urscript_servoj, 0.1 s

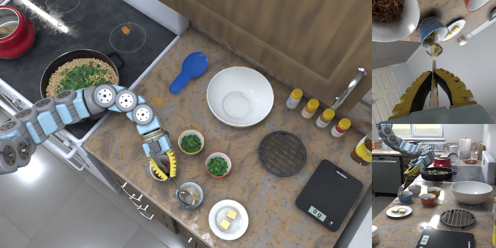R joints -36 4 -27 20 62 28 -85, 525 254 156, 73 -55 -41, 67 70 24, 3. Torso joints 536. Base. Camera 737 8 1375, -20 33 -92, 87 48 -1
servoj([-0.6311, 0.0655, -0.4743, 0.3568, 1.0772, 0.4873, -1.4754])
rq_move(248)
set_torso([0.536])
set_base([0.000, 0.000, 0.0000])

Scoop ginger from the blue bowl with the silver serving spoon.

servoj([-0.6101, 0.0634, -0.4749, 0.3503, 1.0899, 0.4838, -1.4701])
rq_move(255)
set_base([0.000, 0.000, -0.0001])
